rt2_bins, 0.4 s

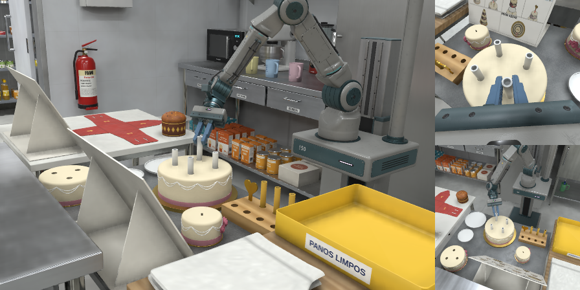R 604 -111 166, 66 44 -61, 56 -83 2, 17. Base. Camera 1356 993 557, -57 -77 -29, -81 59 2

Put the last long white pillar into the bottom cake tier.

0 128 128 109 128 128 128 255 128 128 128
